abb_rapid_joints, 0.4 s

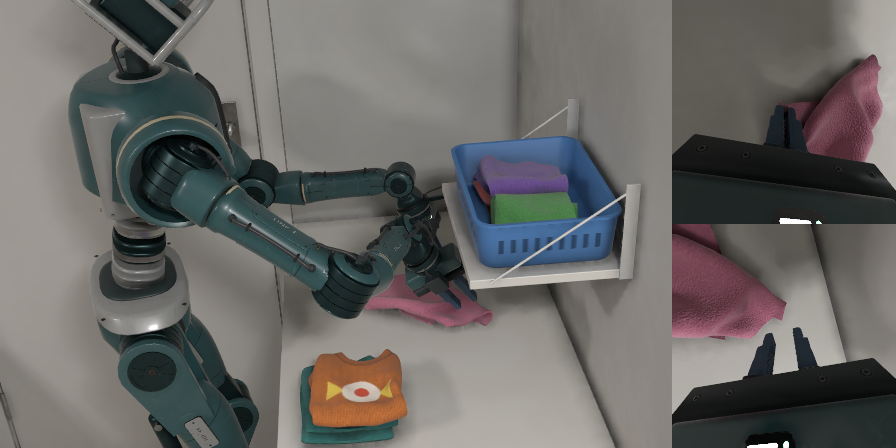R joints 53 35 -82 91 25 -61 1, 554 -153 838, 58 0 -81, 76 -36 54, 26. L joints 34 -5 -25 63 13 -72 -7, 581 34 809, 34 -20 -92, -51 -86 0, 4. Torso joints 465. Base. Camera -25 -1564 1845, 20 85 -48, 96 -27 -8
T_ROB_R: MoveAbsJ [52.7,34.8,-81.6,91.5,24.9,-61.4,1.5], vmax, fine, tool0;
T_ROB_R: g_MoveTo 26.1;
T_ROB_L: MoveAbsJ [33.6,-4.7,-24.6,62.5,12.6,-72.1,-7.2], vmax, fine, tool0;
T_ROB_L: g_MoveTo 3.8;
Set_torso [465.0];
Set_base [0.0,0.0,0.0];

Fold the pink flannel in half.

T_ROB_R: MoveAbsJ [52.6,34.8,-81.6,91.4,24.8,-61.4,1.5], vmax, fine, tool0;
T_ROB_L: MoveAbsJ [34.6,1.6,-21.6,70.3,21.2,-79.2,-17.7], vmax, fine, tool0;
T_ROB_L: g_MoveTo 0.0;
Set_base [-0.1,0.0,0.0];
